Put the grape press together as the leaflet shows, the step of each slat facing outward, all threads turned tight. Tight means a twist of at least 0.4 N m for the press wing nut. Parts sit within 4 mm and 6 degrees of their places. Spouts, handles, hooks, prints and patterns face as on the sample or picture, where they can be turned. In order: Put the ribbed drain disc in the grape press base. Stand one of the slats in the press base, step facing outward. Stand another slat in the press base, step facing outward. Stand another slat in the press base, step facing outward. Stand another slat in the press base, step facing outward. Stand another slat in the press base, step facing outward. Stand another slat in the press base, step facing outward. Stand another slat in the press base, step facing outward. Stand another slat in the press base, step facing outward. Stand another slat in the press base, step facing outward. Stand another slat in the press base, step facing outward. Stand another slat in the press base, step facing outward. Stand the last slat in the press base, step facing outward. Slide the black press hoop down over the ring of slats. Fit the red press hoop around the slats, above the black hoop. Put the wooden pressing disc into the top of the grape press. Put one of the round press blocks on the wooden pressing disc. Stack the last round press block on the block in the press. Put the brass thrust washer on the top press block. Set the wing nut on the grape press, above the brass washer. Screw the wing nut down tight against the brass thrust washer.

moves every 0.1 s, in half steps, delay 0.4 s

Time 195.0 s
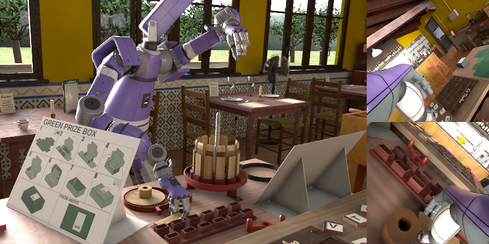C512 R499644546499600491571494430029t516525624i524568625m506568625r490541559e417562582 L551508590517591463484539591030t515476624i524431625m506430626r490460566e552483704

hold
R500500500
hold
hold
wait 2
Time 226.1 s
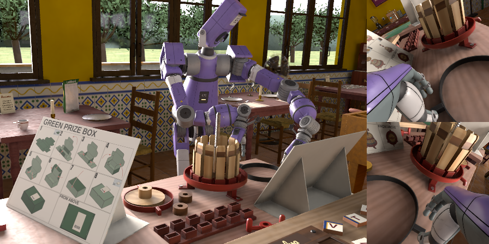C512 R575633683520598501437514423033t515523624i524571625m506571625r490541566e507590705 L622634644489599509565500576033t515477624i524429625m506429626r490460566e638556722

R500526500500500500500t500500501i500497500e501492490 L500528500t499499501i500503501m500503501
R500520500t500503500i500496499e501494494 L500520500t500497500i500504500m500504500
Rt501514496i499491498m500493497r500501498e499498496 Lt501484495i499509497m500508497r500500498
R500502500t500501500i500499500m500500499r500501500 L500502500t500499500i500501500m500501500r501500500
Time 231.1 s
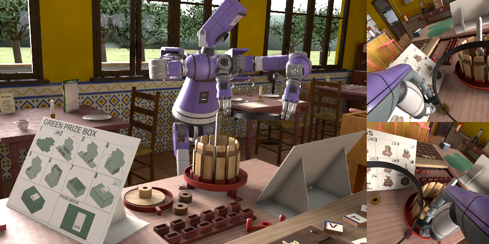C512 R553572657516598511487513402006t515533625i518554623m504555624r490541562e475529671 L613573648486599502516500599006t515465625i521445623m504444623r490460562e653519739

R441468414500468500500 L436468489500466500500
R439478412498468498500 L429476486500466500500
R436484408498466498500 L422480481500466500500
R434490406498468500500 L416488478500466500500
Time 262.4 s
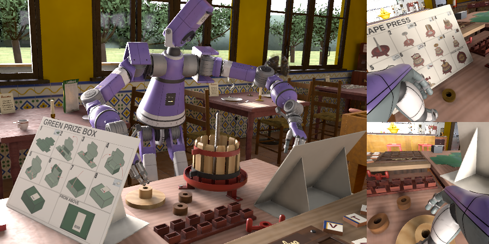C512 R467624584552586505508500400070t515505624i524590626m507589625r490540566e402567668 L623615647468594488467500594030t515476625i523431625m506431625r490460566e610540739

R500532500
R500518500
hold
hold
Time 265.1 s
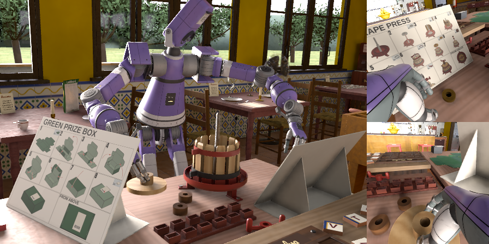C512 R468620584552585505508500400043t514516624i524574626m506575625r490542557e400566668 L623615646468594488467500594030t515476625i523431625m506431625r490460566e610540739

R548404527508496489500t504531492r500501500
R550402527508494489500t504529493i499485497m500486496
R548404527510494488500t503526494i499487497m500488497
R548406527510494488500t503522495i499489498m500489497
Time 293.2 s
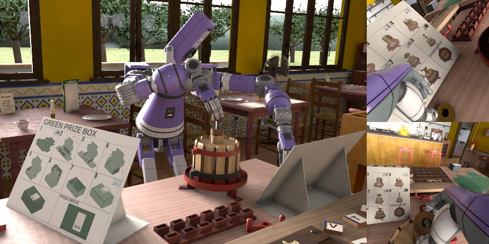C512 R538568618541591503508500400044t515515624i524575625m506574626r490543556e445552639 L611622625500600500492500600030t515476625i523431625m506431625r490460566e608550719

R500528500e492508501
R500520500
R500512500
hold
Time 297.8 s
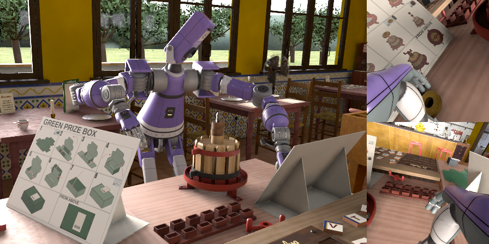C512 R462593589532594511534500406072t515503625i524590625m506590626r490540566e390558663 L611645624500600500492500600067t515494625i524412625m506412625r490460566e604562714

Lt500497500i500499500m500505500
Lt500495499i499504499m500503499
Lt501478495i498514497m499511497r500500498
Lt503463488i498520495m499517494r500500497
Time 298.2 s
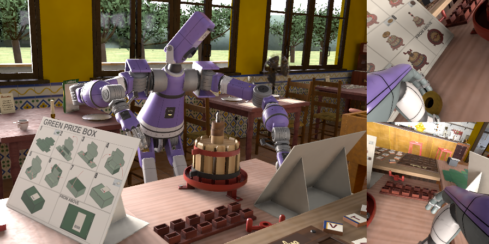C512 R462593589532594511534500406072t515503625i524590625m506590626r490540566e390558663 L611644624500600500492500600045t515485625i524425625m506425625r490460566e604562714

Lt504459485i498520495m499519493r500500497
Lt504459485i498522494m500521492r500500497
Lt503462487i498521495m500520493r500500497
L500498500t502468490i498518496m500517495
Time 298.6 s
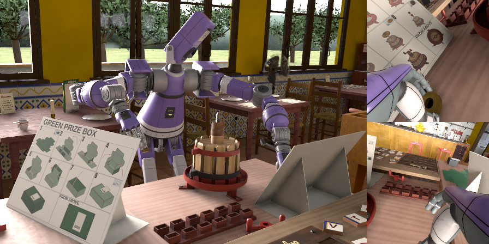C512 R462593589532594511534500406072t515503625i524590625m506590626r490540566e390558663 L611645624500600501492499600040t515483624i524427625m506427625r490460564e604562714

L500484500t502474493i498514497m500513496r500499497e504486499
L500464500t501482496i498510498m500510497e508474503
L498432498t501487498i498508499m500507498r500499497e512458516
L492410497t501490499i498506499m500506499r500499498e514452516
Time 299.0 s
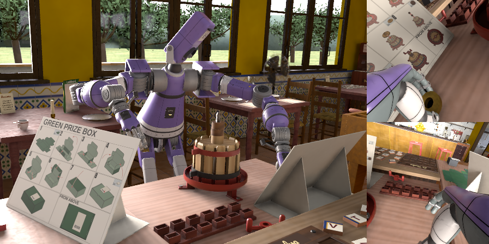C512 R462593589532594511534500406072t515503625i524590625m506590626r490540566e390558663 L611645624500600500492500600039t515481624i525428625m506427625r490460560e604562714

L473400492500494498500t501492499i499505499m500504499
L452404489499490496500t501491499m500505499r500499499
L441408484499490496500t501485498i499507499m500506499
L439408483499488496500t501479496i499510498m500509497
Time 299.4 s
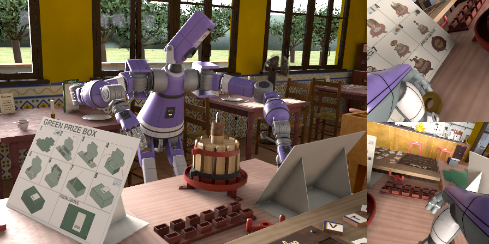C512 R462592589532594511534499406072t515503625i524590625m506590626r490540566e390558663 L611634624500600500491500600041t515483624i524428626m506427625r490458557e605557716

L441412484499488496500t501478496m500510497e492454489
L439410485497488496500t501481496e487452482
L439410485499488496500t501482496i498509498m500509497e482456476
L439410483499488496500t501484497i498508498m500508497e478452475
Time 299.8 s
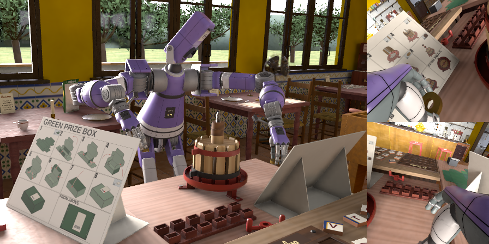C512 R462593589532594511534500406072t515503625i524590625m506590626r490540566e390558663 L601614622503600500485501599041t515483625i524428626m506428626r490457556e607546717

L439412483499490496500e474452471
L439410483499490496500t501482497e469452470
L441412484499488496500t501479496i499510498m500509497e465452469
L437410485499488494500t501478495i499511498m499510497e459448468
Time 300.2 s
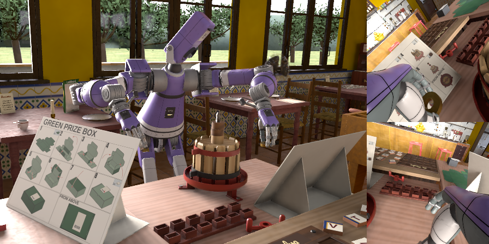C512 R462592589532594511534500406072t515503625i524590625m506590626r490540566e390558663 L588594618506600499476503597040t515483624i524428626m507428625r490457556e604536714

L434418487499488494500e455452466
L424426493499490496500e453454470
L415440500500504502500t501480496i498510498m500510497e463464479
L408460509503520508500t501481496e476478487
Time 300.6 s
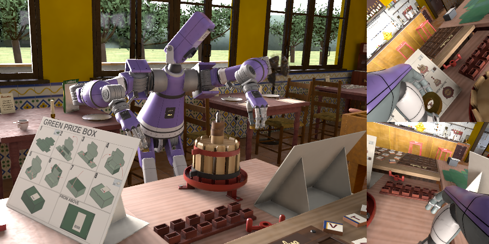C512 R462592589532594511534500406072t515503625i524590625m506590626r490540566e390558663 L575575615510600498467505594040t515483624i524428625m507428625r490457556e598526708

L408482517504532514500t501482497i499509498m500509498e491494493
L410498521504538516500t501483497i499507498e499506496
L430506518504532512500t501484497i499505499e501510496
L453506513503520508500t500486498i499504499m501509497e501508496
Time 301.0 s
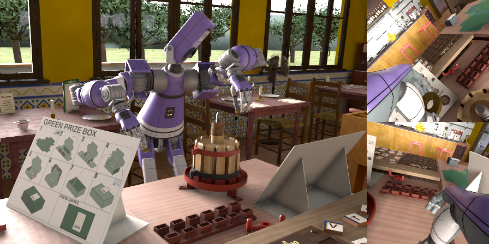C512 R462593589532594511534500406072t515503625i524590625m506590626r490540566e390558663 L557560614510599498467505594039t515483624i524429625m506428625r490457556e588516701

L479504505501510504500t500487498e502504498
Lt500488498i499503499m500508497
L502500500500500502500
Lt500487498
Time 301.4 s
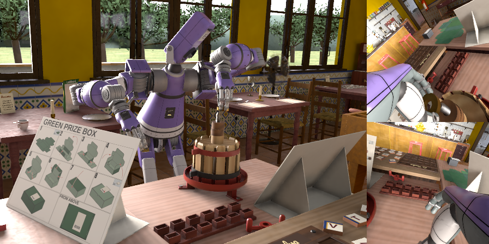C512 R462593589532594511534500406072t515503625i524590625m506590626r490540566e390558663 L540560618501600500489500599038t515482624i524431625m506427626r490457556e587516700

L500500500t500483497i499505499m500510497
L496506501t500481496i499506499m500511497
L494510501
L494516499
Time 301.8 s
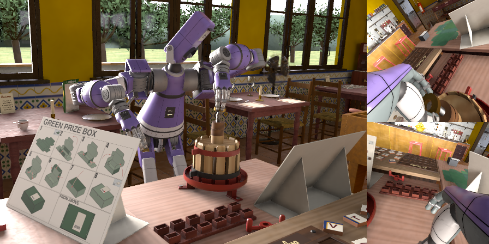C512 R462593589532594511534500406072t515503625i524590625m506590626r490540566e390558663 L539560619500600500492500600039t515483624i523430625m506427625r490457556e587517700

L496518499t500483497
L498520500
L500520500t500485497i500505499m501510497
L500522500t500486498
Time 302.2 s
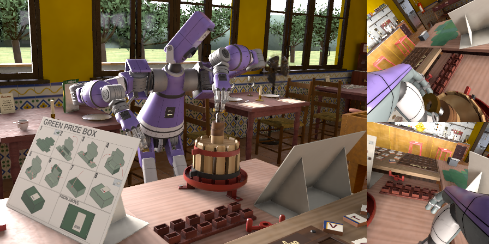C512 R462593589532594511534500406072t515503625i524590625m506590626r490540566e390558663 L538561619500600500492500600038t515482624i523430625m506427625r490457556e587517700

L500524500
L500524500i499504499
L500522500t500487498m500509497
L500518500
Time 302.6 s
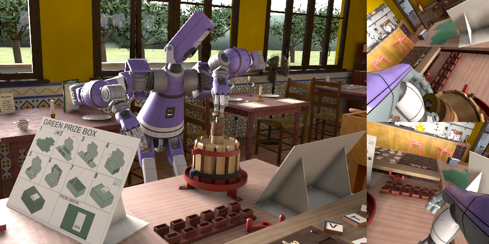C512 R462593589532594511534500406072t515503625i524590625m506590626r490540566e390558663 L537566618500600500492500600038t515482624i524431625m506427625r490457556e587519699

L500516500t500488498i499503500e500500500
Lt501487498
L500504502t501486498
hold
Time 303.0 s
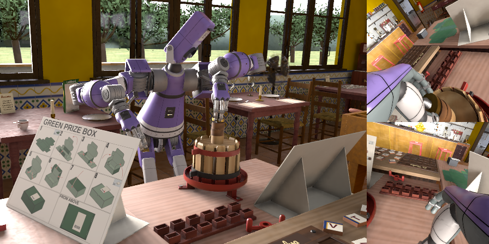C512 R462593589532594511534500406072t515503625i524590625m506590626r490540566e390558663 L537571618500600500492500600039t515482624i524431625m507427625r490457556e588522698

hold
R512506496498502502500t500504500i500495500m500495500 Lt500493499i500502499m500505499
R525514492495504505500t500510500i500490500m500490500 L500502500t500501500i500501500m500501500
R546528485491508509500t500505500i500498500m500498499 Li500499500m500499500
R562540481486510514500t501519498i500492499m500491498r500500498 L500498500t500501500i500498500m500498500
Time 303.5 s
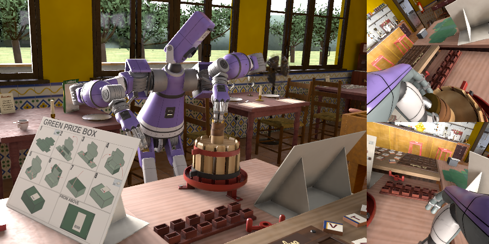C512 R462593589532594511534500406072t515503625i524590625m506590626r490540566e390558663 L537572618500600500492500600039t515482624i524431625m507427625r490457556e588521698

R573546477484512516500t500501500i500497500m500497500r500500501 L500486500t500502500i500497500m500498500
R579548476482512517500t500502500r500500501 L500470500t500503500i500497500m500497500
R579548474482512517500t499496500 L500442500t500507500i500489500m500492500r500501504
R579550476482512517500 L500418500t500511500i500484500m500488500r500502506
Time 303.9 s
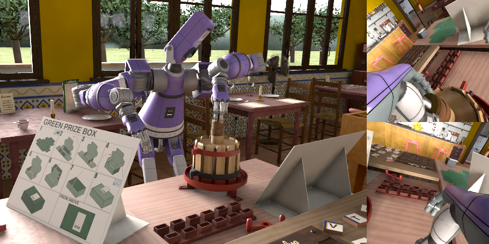C512 R469597586528596505530497405059t515510625i524584626m506584625r490540566e393560660 L537572618500600500492500600042t515484624i524430625m506426625r490457556e588521698

R575548477482512515500 L500410500t500507500r500502507e483462507
R572546478482512515500t500499500e583526476 L500412500r500501505e481460507
R552534484488508512500e566516482 L500432500i499499500r500500504
R531518489491504507500e539508492 L502460500
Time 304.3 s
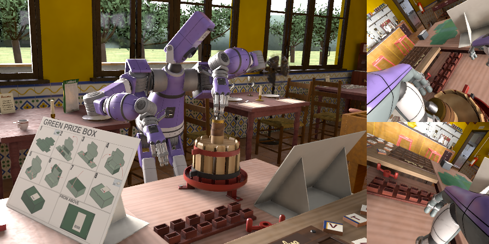C512 R486607580515598492523488403051t515515624i524580626m506580625r490540566e408567651 L537563618500600500492500600054t515489625i524421625m507419625r490458558e587519699

R516512496 L500480500
hold
R498500500500502500500
hold
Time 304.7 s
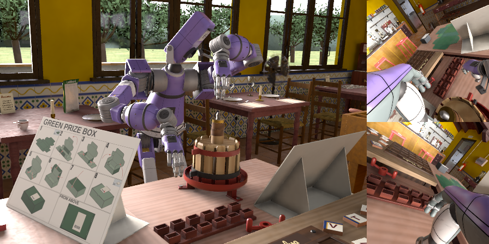C512 R498616576505598481517480404051t515514624i524580626m506580625r490540566e424572646 L537547618499600500492500600068t515495624i524412625m507412625r490459565e584512700

R500500500
hold
B502498503
B504493508
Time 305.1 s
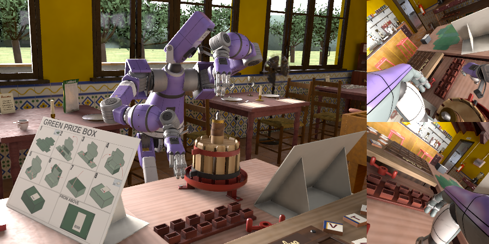C512 R499617575504598479516479404051t515514624i524580626m506580625r490540566e427573646 L537545618500600500492500600068t515495624i523412625m507412625r490459566e583511700

B507488514
B510483520
B513480525
B515476530
B517473534
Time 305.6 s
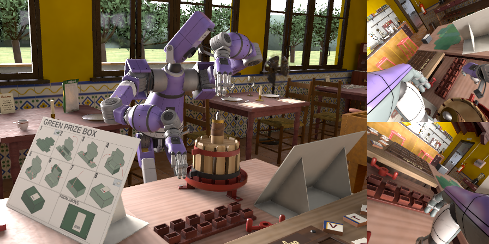C512 R501617574504598479518479404051t515514624i524580626m506580625r490541566e427573644 L539545618499600500490500600068t515495624i523412625m507412625r490459566e583511700

B520469538
B522467541
B523466543
R502500500 B524464546
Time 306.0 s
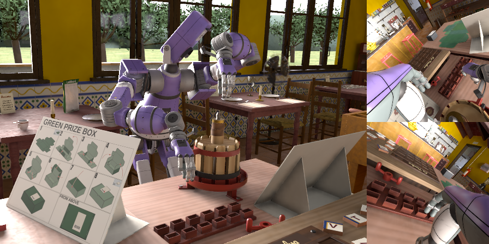C512 R508617567505598480526479406051t515514624i524580626m506580625r490541566e429573632 L542545614499600500482500598068t515495624i523412625m507412625r490459566e581511700

B523464545
B523464545
B523465544
B523466543
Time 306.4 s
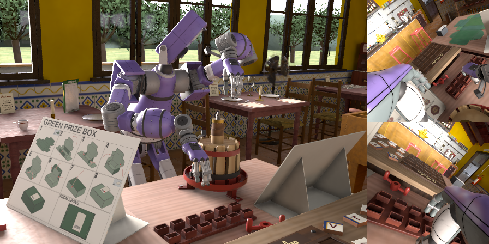C512 R521617558508598481537479410051t515514624i524580626m506580625r490541566e434573613 L549545608500600500470500595068t515495624i523412625m507412625r490459566e576511698

B522468542
B519470538
B517473534
B515476530
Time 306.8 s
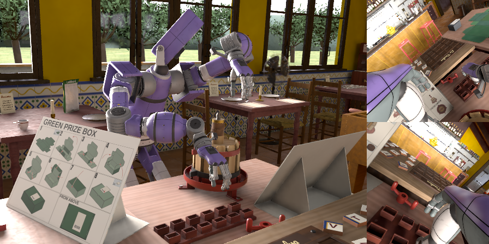C512 R536617549511598482549479416051t515514624i524580626m506580625r490541566e443573592 L557545603500600500457500590068t515495624i523412625m507412625r490459566e572511696

B513479526
B510484520
B507489514
B504494508
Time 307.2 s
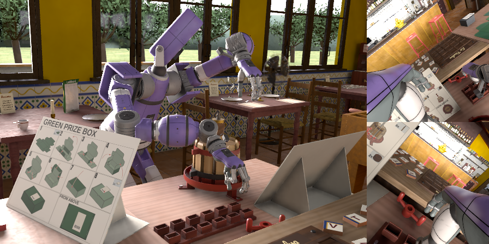C512 R550617544513598483558479422051t515514624i524580626m506580625r490540566e452573576 L564545600500600500447500585068t515495624i523412625m507412625r490459566e568511694

hold
hold
R507506495 L510504513498502502500t500499500i500501500m500501500
R516514484 L522510525499506504500t500494500i500506500m500507500
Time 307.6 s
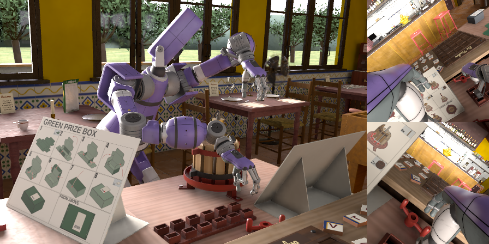C512 R557617542514598484563479425051t515514624i524580626m506580625r490541566e458573567 L568545599500600500443500582068t515495624i523412625m507412625r490459566e566511693

R532528471 L541520545497510508500t500488500i500512500m500512500
R543538459 L555526561495514511500t500489500i500512500m500512500
R548542457500498500500 L563528570494516511500t500490500i500512500m500512500e526544581
R546540455 L565532575494518513500t500491500i500505500m500505500e520546582
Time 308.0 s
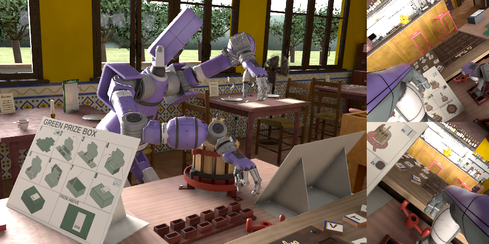C512 R558618541514598484563479425051t515514624i524580626m506580625r490541566e459573567 L569546601499600499444500583067t515494624i523413625m507413625r490459566e567511694

R535528465 L565532575496518513500t500497500i500504500m500504500
R521518479 L565530573496518513500t500497500
R511508490 L565530573496518513500t500497499i500503499m500503499
L565532575496516513500t501486497i500507498m500507498r500500498
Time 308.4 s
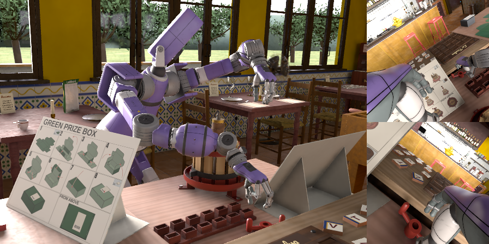C512 R567626533513598485564480426051t515514624i524580626m506580625r490541566e469575571 L581551614491599496453499588038t515481625i523428626m507428625r490459566e573520708

L567532575494516513500t500497500i500501500m500501500r500501500e500532538
L567532575494518513500t500503501i500498501m500498501
L565530571496518513500
L560528564495516511500r500500501
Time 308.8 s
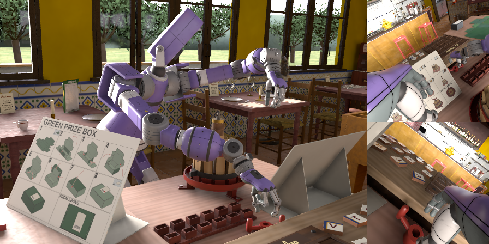C512 R571629529513598484564479426051t515514624i524580626m506580625r490541566e477575576 L595558630480598495465498594029t515476624i523431625m507431625r490459566e575530722

L546522550497512508500t500501500
L527514530499508504500
L512506514
hold
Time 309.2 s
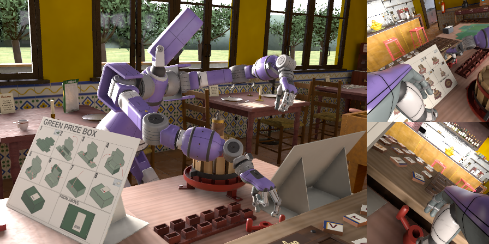C512 R571629529514598484563479426051t515514624i524580626m506580625r490541566e477575576 L609565646470595493478500597029t515475624i523431625m507431625r490460565e576537728

hold
hold
R502516498
R502532498
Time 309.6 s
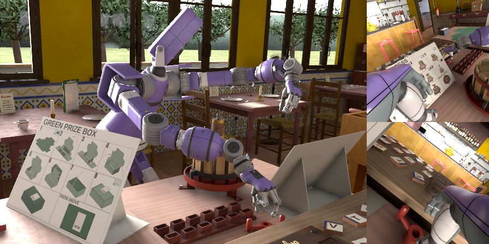C512 R571629529514598484563479426051t515514624i524580626m506580625r490541566e477575576 L614567652466594494483501598030t515476624i523431625m507431625r490460566e576540727

R500542500
R502542500
R500540500
R500532500
R500518500
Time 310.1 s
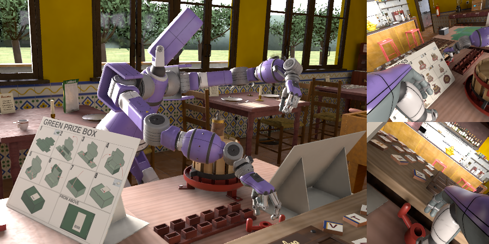C512 R571633528514598484564479426051t515514624i524580626m506580625r490541566e478576577 L614567651467594494483500598030t515476624i523431625m507431625r490460566e576540727

hold
hold
Rt500503500i500497500m500497500
Rt500508500i500492500m500491500
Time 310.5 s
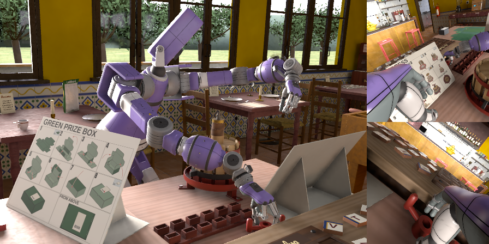C512 R571641528514598484564479426051t515514624i524580626m506580625r490541566e481579581 L614567651467594494483500598030t515476624i523431625m507431625r490460566e576540727

Rt500512500i500488500m500488500
Rt500511500i500489500m500489500
Rt501507499i500496499m500497499r500500499
R500502500t502523493i499491497m500491496r500500497
Rt504538485i498483494m499484492
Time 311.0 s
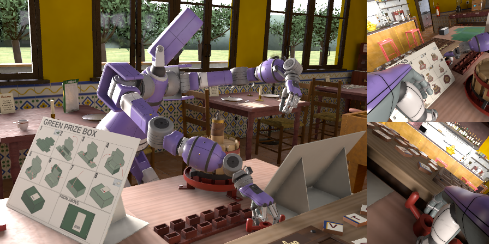C512 R571642528514598484563479426045t515517624i524577626m506577625r490541566e481579581 L614567651467594494483500598030t515476624i523431625m507431625r490460566e576540727

Rt504538484i497481494m499482492r500500497
Rt504540483i497477493m499477491r500500497
Rt504539483
R500496500r500500497
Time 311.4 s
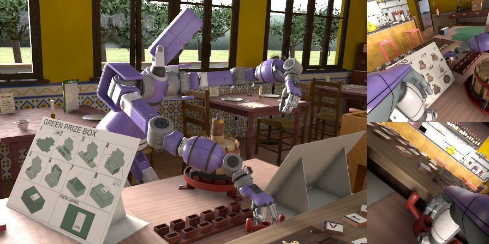C512 R571642528514598484563479426033t515523624i524571625m506571625r490541565e482579581 L614567651467594494483500598030t515476624i523431625m507431625r490460566e576540727

R500484500i497479493m501479491
R500462500t503537484i497481494m501481492r500501497
R499428504500498500500t503534487i498483495m500483494e473470466
R494406513500492500500t502531489i498485496m500485495r500501498e459462455
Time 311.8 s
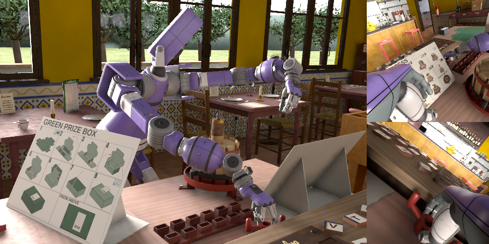C512 R571642528514598484563479426030t515525624i524570625m505570625r490541561e482579581 L614567651467594494483500598030t515476624i523431625m507431625r490460566e576540727

R481404535500476500500t502529490i498486496m500486495r500501498e436464447
R468412559500460500500t501527491i498487497m500486495
R462420572500454502500t501525492m500487496r500501499
R463420576502452502500i498488497m500488496
